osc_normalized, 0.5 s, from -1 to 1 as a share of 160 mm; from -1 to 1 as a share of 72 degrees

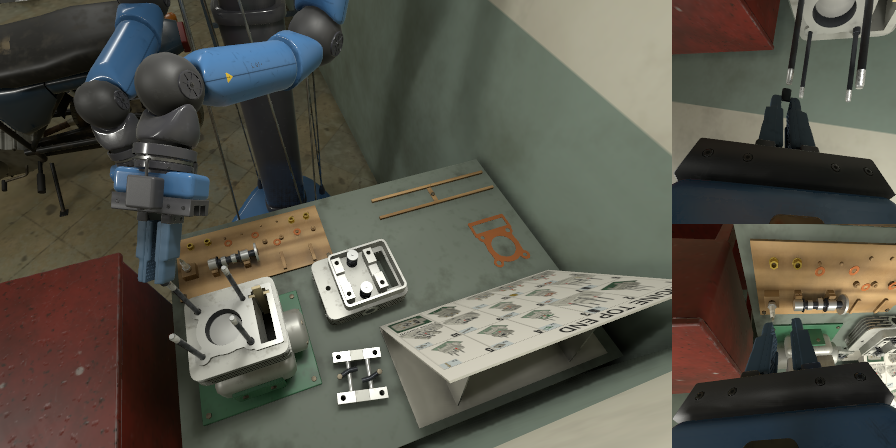R 367 -197 145, 39 16 -91, -38 92 0, 21. L 592 -116 328, 78 -22 -59, 27 96 0, 10. Base. Camera 803 72 714, -54 9 -84, 15 99 1

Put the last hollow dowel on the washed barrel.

[0.000, 0.000, 0.000, 0.000, 0.000, 0.000, 0.56, -0.002, 0.001, -0.068, 0.005, -0.002, 0.000, 1.00, 0.000, 0.000, 0.000]
